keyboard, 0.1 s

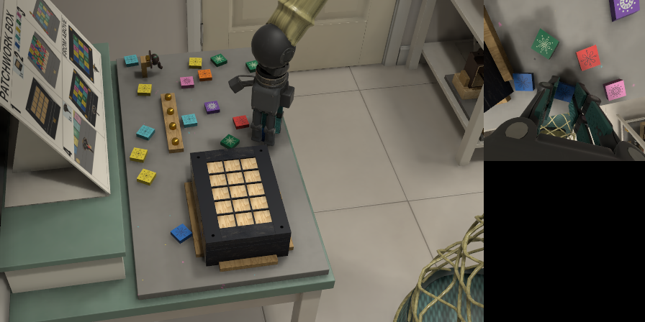R 91 1074 1081, 0 100 0, 36 0 93, 30. Camera 1916, 3 74 68, 100 -3 0

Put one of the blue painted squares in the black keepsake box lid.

> r3 x4
